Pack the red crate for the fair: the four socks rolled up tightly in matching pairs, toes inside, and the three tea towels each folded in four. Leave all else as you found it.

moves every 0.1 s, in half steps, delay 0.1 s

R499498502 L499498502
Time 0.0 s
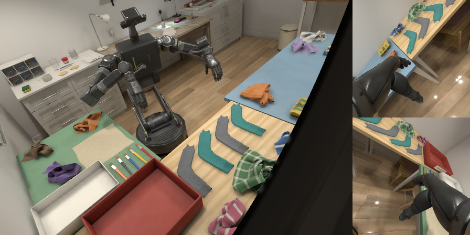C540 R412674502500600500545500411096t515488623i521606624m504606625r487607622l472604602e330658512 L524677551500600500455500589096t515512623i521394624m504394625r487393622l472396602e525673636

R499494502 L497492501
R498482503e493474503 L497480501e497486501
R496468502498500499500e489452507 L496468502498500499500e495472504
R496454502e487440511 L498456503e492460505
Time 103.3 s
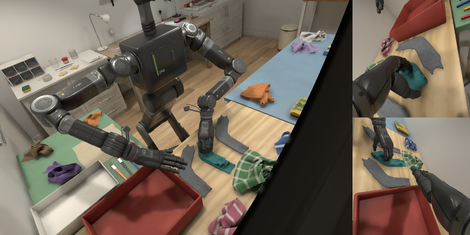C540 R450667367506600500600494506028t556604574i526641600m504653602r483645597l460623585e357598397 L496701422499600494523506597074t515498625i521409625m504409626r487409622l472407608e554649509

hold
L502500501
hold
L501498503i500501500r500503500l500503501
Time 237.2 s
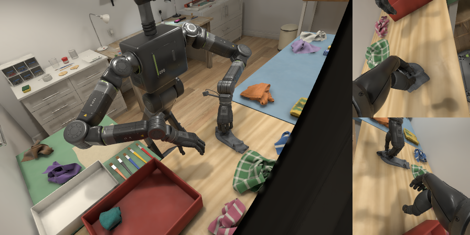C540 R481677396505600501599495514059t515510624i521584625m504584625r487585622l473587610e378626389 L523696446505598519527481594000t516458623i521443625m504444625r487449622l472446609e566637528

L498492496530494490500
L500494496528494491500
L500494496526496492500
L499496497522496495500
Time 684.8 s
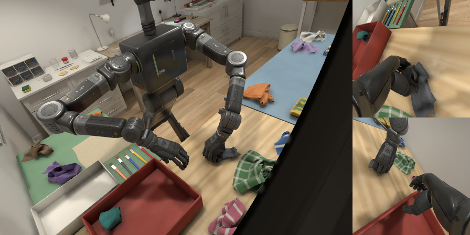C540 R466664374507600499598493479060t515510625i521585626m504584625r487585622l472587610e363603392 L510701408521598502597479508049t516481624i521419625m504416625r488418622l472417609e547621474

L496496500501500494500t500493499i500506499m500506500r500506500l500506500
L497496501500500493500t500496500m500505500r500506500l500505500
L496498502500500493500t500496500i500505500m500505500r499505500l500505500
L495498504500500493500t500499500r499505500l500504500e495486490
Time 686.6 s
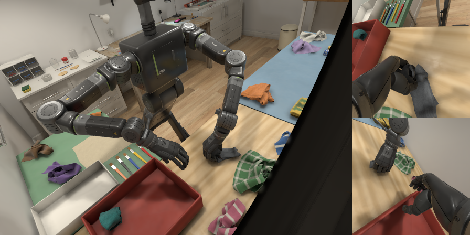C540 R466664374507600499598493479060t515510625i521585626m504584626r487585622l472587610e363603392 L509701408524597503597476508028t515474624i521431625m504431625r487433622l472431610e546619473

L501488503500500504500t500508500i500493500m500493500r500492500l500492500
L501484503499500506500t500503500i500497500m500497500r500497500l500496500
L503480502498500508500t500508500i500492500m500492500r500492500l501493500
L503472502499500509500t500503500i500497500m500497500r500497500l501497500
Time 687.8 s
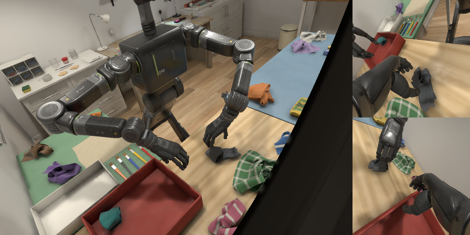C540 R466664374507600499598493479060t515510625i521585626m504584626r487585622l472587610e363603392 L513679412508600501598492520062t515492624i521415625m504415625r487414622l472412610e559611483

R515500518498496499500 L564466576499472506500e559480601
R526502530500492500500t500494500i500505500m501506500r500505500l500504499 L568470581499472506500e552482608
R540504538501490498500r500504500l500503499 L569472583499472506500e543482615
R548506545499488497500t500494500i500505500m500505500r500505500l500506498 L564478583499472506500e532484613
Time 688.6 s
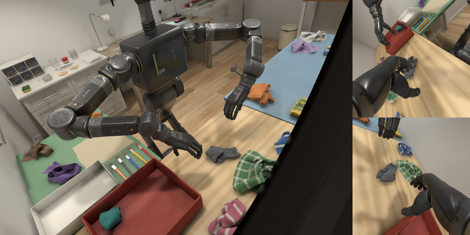C540 R480667386509600499599491492078t515500625i521593626m504593626r487594622l472595607e374610386 L538667443500600499581501558062t515492624i521415625m504415625r487414622l472412610e576603529

R552516545499488497500e554524481 L543488572498466503500
R555520545501490498500t500494500i500505500m500506500r500506500l500505498e560528482 L539490575498466503500
R556524543500490500500 L536492576498468503500
R552528538500490500500 L536494573499468502500
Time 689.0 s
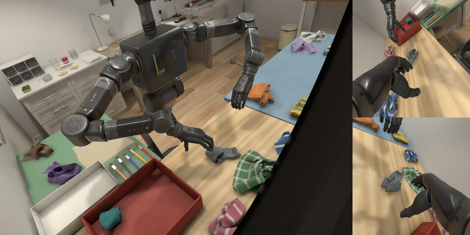C540 R491671396510599500599490501091t515494624i521600626m504600626r487600622l473598606e385616382 L548665458498600497564504576062t515492624i521415625m504415625r487414622l472412610e575601551

R546528532498492499500 L531494568499470502500
R539526528498494499500 L523496556497476501500
R530520520500496500500 L516496543497482501500
R517512510501496498500 L511498525499490502500
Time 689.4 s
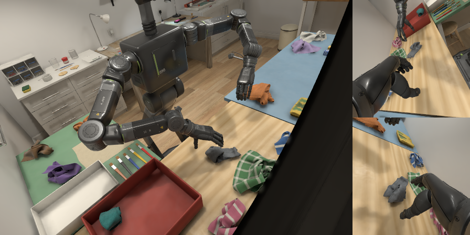C540 R501677403510599500599490507094t515491624i521600626m504602626r487603622l472602604e397623381 L554664472497600494547506588062t515492624i521415625m504415625r487414622l472412610e568600570

R505504503 L504498509
R500500500
hold
hold
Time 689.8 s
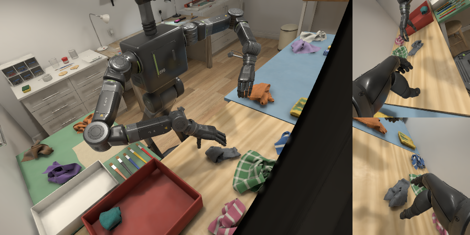C540 R504679405511599501599489509094t515491624i521600626m504602626r487603622l472602604e400625381 L556664476497600493543507590062t515492624i521415625m504415625r487414622l472412610e566599574

hold
L500498500500498500500
R497500498 L498498499
hold
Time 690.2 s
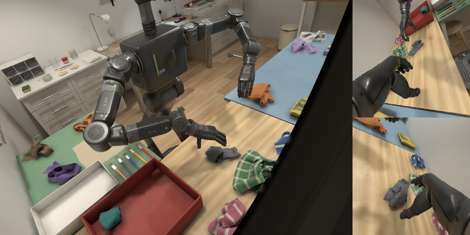C540 R504679405511599501599489509094t515491624i521600626m504602626r487603622l472602604e400625381 L556664476497600494542507591062t515492624i521415625m504415625r487414622l472412610e566599574

hold
hold
R502508504500496500500
R507518511500492500500
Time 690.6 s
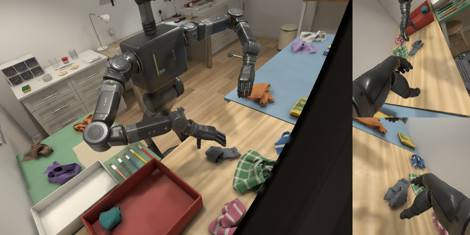C540 R504679405511599501599489509094t515491624i521600626m504602626r487603622l472602604e399625381 L556664475497600494542507591062t515492624i521415625m504415625r487414622l472412610e566599574

R510530515499488497500
R512538514500486496500t500504501m500498500r500498500l500501500
R507548511500486496500i500499500m500497500r500496500l500499500
R503552507501488494500m500497500
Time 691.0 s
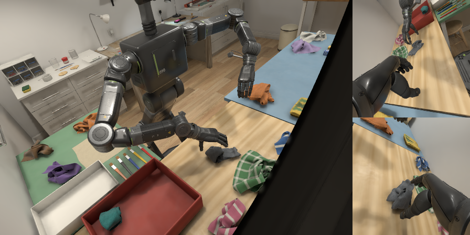C540 R506687408512599502598487518092t515493624i521600626m504601626r487602622l472603603e402627381 L556664475497600494542507591062t515492624i521415625m504415625r487414622l472412610e566599574

R499550502i500500499l500497501
R497544501500498496500
R496534500i500504498
R497524498t500501500i500508498r500498500l499501500
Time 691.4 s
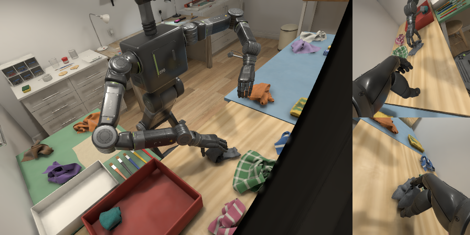C540 R506697408515599503596484522087t515495625i521595627m504599626r487599622l473596607e403632383 L556664475497600494542507591062t515492624i521415625m504415625r487414622l472412610e566599574

R498512499501500498500t500506501i500505499m500499500
R498504499502500497500t500504500m500496500r500496500l499499500
R498500499500500496500i500494499r500496500
Rt500501499i500492499m500496500r500496500l500498501
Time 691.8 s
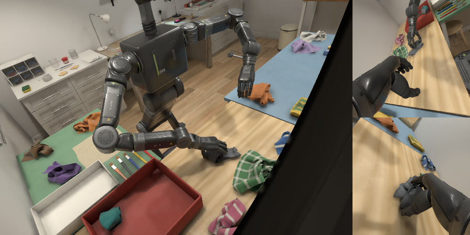C540 R506700408517598504596483522083t515500625i521600626m504597626r487596622l472595607e403633384 L556664475497600494542507591062t515492624i521415625m504415625r487414622l472412610e566599574

R497498501502500497500t500502500i500493499m500496500r500496500l500498501
R497498501502500497500t500503500i500499500m500495500r500496500l501496502
Rt500504500i500496500m500495500r500496500
R498498499500500496500m500495500r500496500l500495501
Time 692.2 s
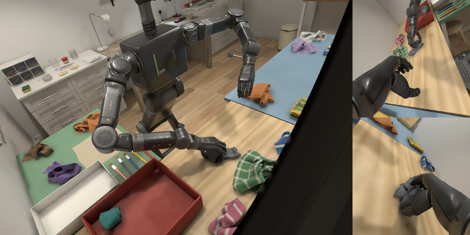C540 R506700408519598505596480522075t515502625i521592626m504591626r487591622l472592608e402633384 L556664475497600494542507591062t515492624i521415625m504415625r487414622l472412610e566599574

R498498499500500496500t500503500m500495500r500496500l500497501
R498498499500500496500t500503500i500496500m500495500r500495500l500496500
R498498499500500496500t500503500i500495500m500496500
R498500499500500496500t500503500i500495500m500495500r500495500l500495500
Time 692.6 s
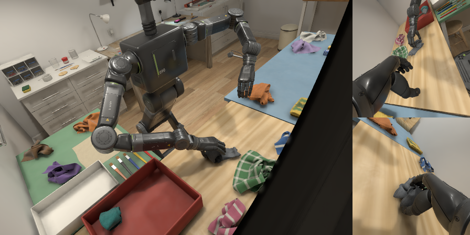C540 R506700408522597505595477522065t515506625i521587625m504586626r487586622l473587609e401633384 L556664475497600494542507591062t515492624i521415625m504415625r487414622l472412610e566599574

R498500499501500494500t500503500i500495500
R498498499501500494500t500504500i500495500m500495500r500495500l500495500
R496498500502500497500l500497500
R496498500503500495500t500506500i500495500m500495500r500495500l500496500
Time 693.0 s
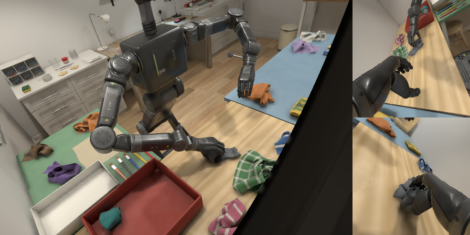C540 R506700408526596506594474522056t515509625i521580625m504580626r488581622l473582609e400634385 L556664475497600494542507591062t515492624i521415625m504415625r487414622l472412610e566599574

R498498499501500494500t500504500
R498498499501500494500t500506500i500495500m500495500r500495500l500495500
R497498501501500494500i500496500
R496498500501500494500t500505500i500495500m500495500r500495500l500495500
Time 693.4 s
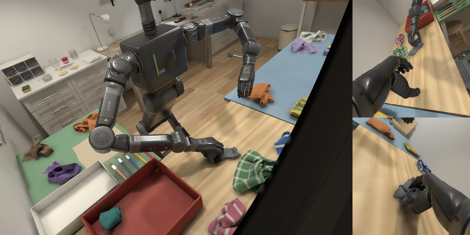C540 R506699408530595507593470521045t515515625i521575625m504575626r488576622l472577609e398633385 L556664475497600494542507591062t515492624i521415625m504415625r487414622l472412610e566599574

R496498500502500492500t500505500
R498496499501500491500t500505500i500495500m500495500r500495500l500495500
R498498499501500491500t500505500
R497498501503500490500t500505500
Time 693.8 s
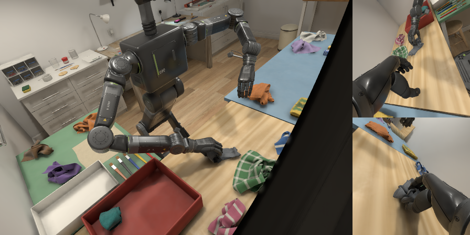C540 R506699408535593507591464521035t515520625i521570625m504570626r488571622l472572609e397633385 L556664475497600494542507591062t515492624i521415625m504415625r487414622l472412610e566599574

Rt500506499i500497499m500498499r500493500l500494500
Rt501511498i500494499m500496499r500493500l500494500
Rt501512497i500493499m500495499l500494500
Rt501508498i500495499r500497500
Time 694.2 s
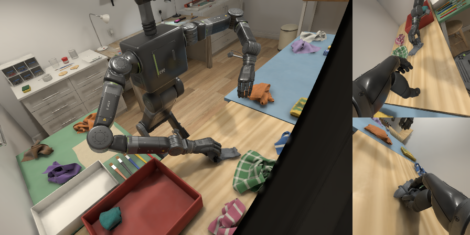C540 R506699408538592509590461520022t515529624i521565625m504566625r488564622l472566609e396632384 L556664475497600494542507591062t515492624i521415625m504415625r487414622l472412610e566599574

Rt500502500i500498500r500497500l500497500
Ri500499500m500498500r500497500l500497500
Rt500501500i500499500
R500500500499500502500t500507498i500495499m500497499r500498500l500498500
R503502499498500503500t500509498i500494499m500496500r500498500l500498500
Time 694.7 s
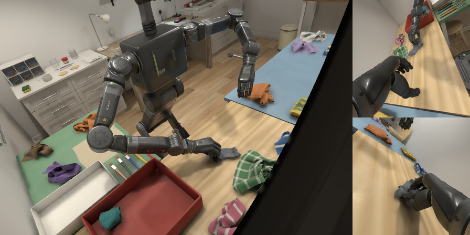C540 R506699408538592509590461521013t516534623i521561624m504563625r488560622l472561609e397632384 L556664475497600494542507591062t515492624i521415625m504415625r487414622l472412610e566599574

R504502500m500497499
R503500499t500505499m500497500r500498500l500498500
R503498499500500504500t501505498i500496499m500497499r500497500l500497500
R503496499499500506500
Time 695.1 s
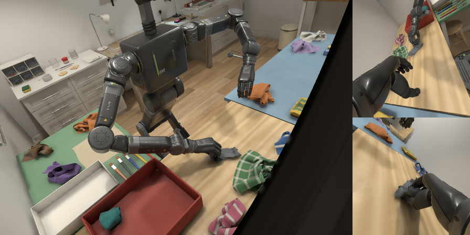C540 R507699408536593508590463521005t516539622i521558624m504560624r488558622l472559609e397633385 L556664475497600494542507591062t515492624i521415625m504415625r487414622l472412610e566599574

R504494500498500511500t501506499i500495499m500497500
R502496501497500512500
R503492502497500517500r500499500
R503492502496500523500t500507498i499494499m500496499r500497500l500498500
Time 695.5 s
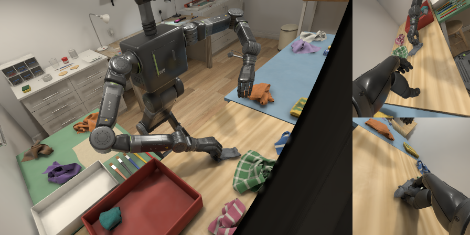C540 R507699408529596507593471521003t516539622i521557625m504558625r488556622l472557609e399634385 L556664475497600494542507591062t515492624i521415625m504415625r487414622l472412610e566599574

R506490501493502526500t500508497i499494498l500497500
R507490500492502528500i499493498m500496499
R506490501493500531500t501509497m500496499r500498499
R508490502493500531500
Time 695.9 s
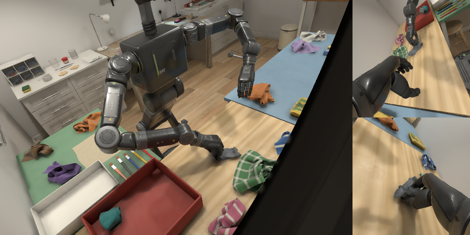C540 R508697408509600502597491521002t515539623i520556625m504557625r487553622l472554609e405633383 L556664475497600494542507591062t515492624i521415625m504415625r487414622l472412610e566599574

R509492501493502531500
R509492501493502531500t501510497i500493498m500496499r500499500l501499500
R508492502493502531500
R508494502493502531500r500499500 L498498499
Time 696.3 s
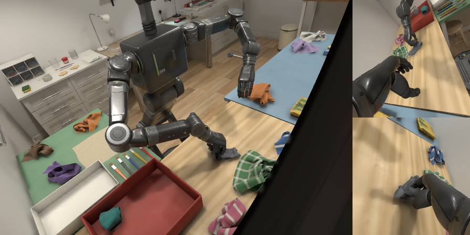C540 R509696409486599497597514520002t515539623i521556625m504556625r487552622l472554609e417631382 L556664475497600494542507591062t515492624i521415625m504415625r487414622l472412610e566599574

R508494502493502531500t501511496m500496498r500498500l500499500
R510492503493502531500i500493497l500499500
R510494503494502529500e568480508
R510496503494502529500i500493498l500499500
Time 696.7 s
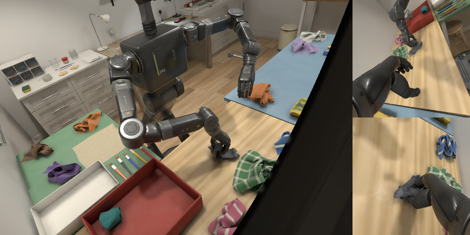C540 R510695409464593493591537518002t516538623i521555625m504555625r487550622l473553609e431628383 L556664475497600494542507591062t515492624i521415625m504415625r487414622l472412610e566599574

R511496502493502531500
R511496502493502531500
R511498502494502529500
R510500503496502530500t501512496
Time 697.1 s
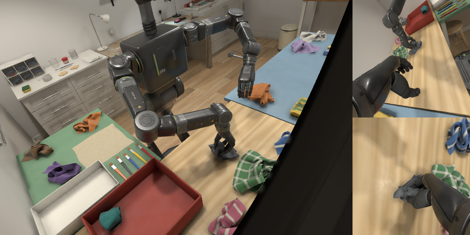C540 R512694410444582490581557514001t516538623i521555625m504555625r487550622l473552609e445625386 L556664475497600494542507591062t515492624i521415625m504415625r487414622l472412610e566599574

R511502502495502532500
R511504502493502531500
R511506502494502529500i499493497m501496499
R511506502494502529500
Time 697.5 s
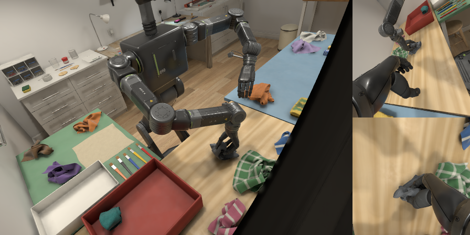C540 R514694410426567488566575511001t516538624i521555625m504555625r487550622l473552609e459624394 L556664475497600494542507591062t515492624i521415625m504415625r487414622l472412610e566599574

R511506502495502527500
R510506503496500526500
R506506501497500521500
R503504502496500514500
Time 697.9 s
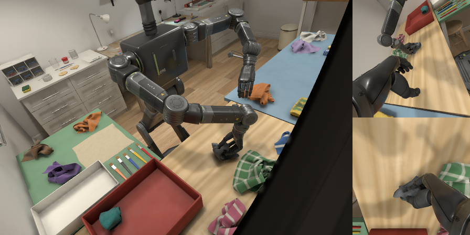C540 R516695410414550488549587508001t516538624i521554625m504554625r487550622l473552609e471625406 L556664475497600494542507591062t515492624i521415625m504415625r487414622l472412610e566599574

R500500500498500508500
R498498499
Rr500499500
hold
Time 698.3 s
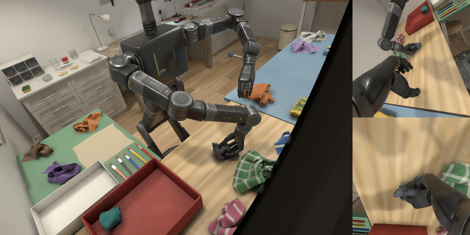C540 R517696410412545487545589507001t516538624i521554625m504554625r487550622l473552609e476626412 L556664475497600494542507591062t515492624i521415625m504415625r487414622l472412610e566599574

hold
R502500501
R504502500
R505504503499500497500
R503504502500500496500
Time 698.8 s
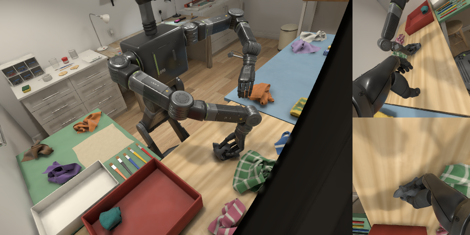C540 R517696411412545487545589507001t516538624i521554625m505554625r487549622l473552609e477626414 L556664475497600494542507591062t515492624i521415625m504415625r487414622l472412610e566599574

R502500501503500488500t501510497i499495498m500498499r500502500l500501500
R501496498503500479500t500503499i500500499m500501500r500506500l500505500
R501494498503498472500t499498500i500503500m500504500r500508500l498508500
R499494502504498470500t499497501r500507500l500506500
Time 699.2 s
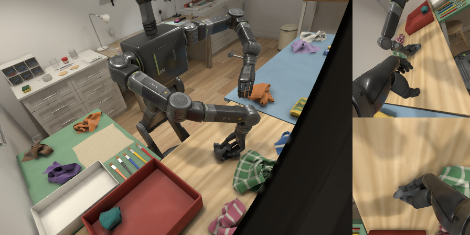C540 R519697411416553488552585508002t516538624i521555625m504555625r487551622l473553609e473626409 L556664475497600494542507591062t515492624i521415625m504415625r487414622l472412610e566599574

R499494502505498468500t499493501i500506501m499506500r500508500l500507500e452492448
R499494502506500466500t500496501i500503501m499503500r500504500l501504500
R497494501506500466500t500494500i500506500m500505500r500506500l500507500
R497496501507500469500t500499500i500501500m500501500r500501500l500502500
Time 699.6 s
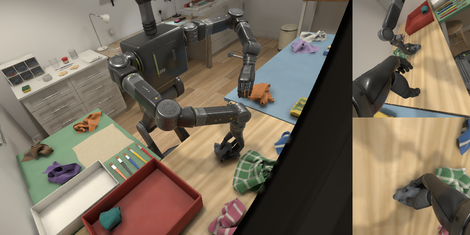C540 R520697411431571488571570511013t515533625i521560626m504561625r487561622l472562609e463625397 L556664475497600494542507591062t515492624i521415625m504415625r487414622l472412610e566599574

R498496499506500471500t500495500i500506500m500505500r500506500l500506500
R500496500506500471500t500499500i500501500m500501500r500501500l500501500
R499496502505500473500t500494500i500506500m500506500r500506500l500506500
R499496502504500474500t500499500i500501500m500501500r500501500l500501500
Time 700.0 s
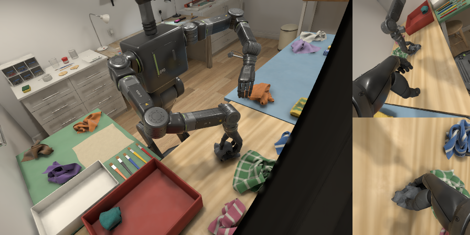C540 R521697411449585492584552514021t515529625i521565626m504565625r487565622l472567609e452626390 L556664475497600494542507591062t515492624i521415625m504415625r487414622l472412610e566599574

R499496502503500479500t500494500i500506500m500506500r500506500l500506500
R500496500504500481500t500499500i500501500m500501500r500501500l500501500
R500498500503500483500t500494500i500506500m500506500r500506500l500506500
R500498500503502483500t500499500i500501500m500501500r500501500l500501500
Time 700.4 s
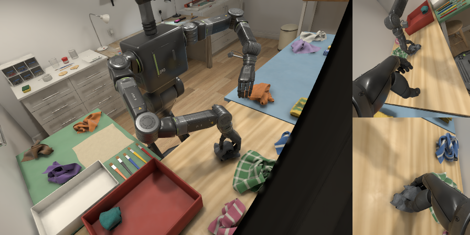C540 R522697411463593494592537515029t515525625i521569625m504569625r487569622l472571609e444628387 L556664475497600494542507591062t515492624i521415625m504415625r487414622l472412610e566599574

R500496500502500485500t500494500i500506500m500506500r500506500l500506500
R500496500501500487500t500499500i500501500m501500500r501500500l501500500
R502496501503500488500t500494500i500506500m500506500r500506500l500506500
R500498500502500489500t501493500i500506500m500507500r500507500l500507500
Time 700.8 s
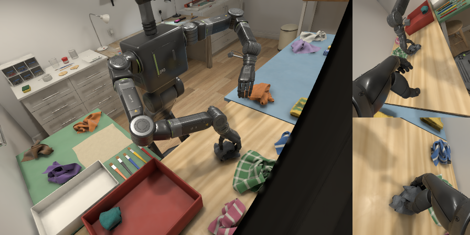C540 R523696412474596495595527515037t514521625i521573626m504573625r487574622l472575609e439629386 L556664475497600494542507591062t515492624i521415625m504415625r487414622l472412610e566599574

R500498500502500492500i500506500
hold
Rm500501500
hold
